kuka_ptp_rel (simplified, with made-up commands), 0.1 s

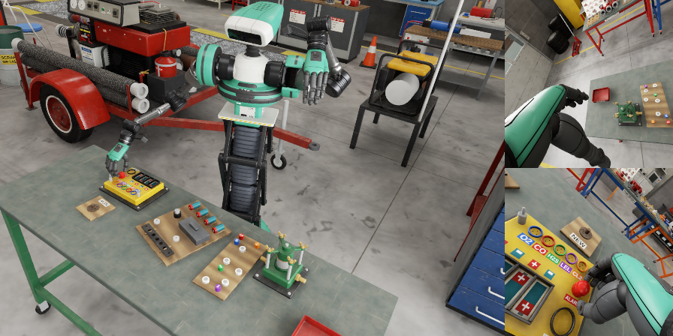R joints -15 35 21 96 33 -56 8, 396 -512 71, 0 -1 -100, 94 -34 0, 32, tips 15 23 124, 21 70 125, 4 70 125, -13 70 122, -28 72 109. L joints 106 39 -51 71 61 -108 27, 537 287 644, 0 0 -100, -99 -12 0, 96, tips 15 12 123, 21 -106 124, 4 -106 125, -13 -107 122, -28 -104 102. Torso joints 442. Base. Camera 1711 316 1103, -82 -13 -55, -20 98 7

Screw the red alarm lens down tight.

R: PTP_REL {A1 -0.40, A2 1.49, A3 -0.36, A4 -1.30, A5 4.39, A6 1.50, A7 -4.82}
R: GRIP(31.2)
L: PTP_REL {A1 0.04, A2 -0.05, A3 0.00, A4 0.19, A5 0.00, A6 -0.12, A7 0.17}
